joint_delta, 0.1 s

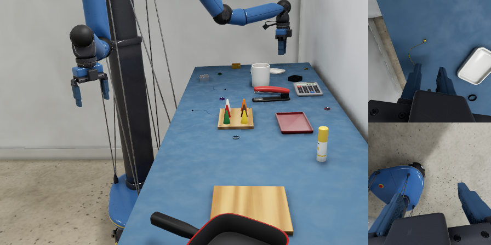R joints 35 -6 120 0 -114 -35, 331 -390 968, 0 0 -100, 0 -100 0, 94. L joints 66 28 69 0 -98 -42, 291 693 940, 0 -1 -100, 41 -91 0, 28. Torso joints 799. Base. Camera 1563 -890 1370, -75 54 -37, 61 79 -7

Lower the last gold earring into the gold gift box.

L495521449498532420500 B500500500
